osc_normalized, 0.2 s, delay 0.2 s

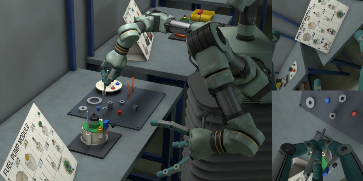R 534 -241 194, 40 -1 -92, -78 52 -35, 2, tips 0 -9 145, 7 4 145, -9 5 146. L 387 480 331, 82 -43 -37, -56 -72 -41, 142, tips 0 82 147, 71 -41 147, -71 -41 147. Base. Camera 575 1543 1062, -9 -89 -46, -100 9 2

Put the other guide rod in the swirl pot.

[0.060, 0.249, -0.007, 0.008, 0.101, 0.113, 0.96, 0.000, 0.000, 0.000, 0.000, 0.000, 0.000, 0.000, 0.000, 0.000, 0.000, 0.002, -0.001, 0.000, 0.000, 0.000, -1.00, 0.000, 0.000, 0.000, 0.000, 0.000, 0.000, 0.000, 0.000, 0.000, 0.000, 0.000, 0.000]
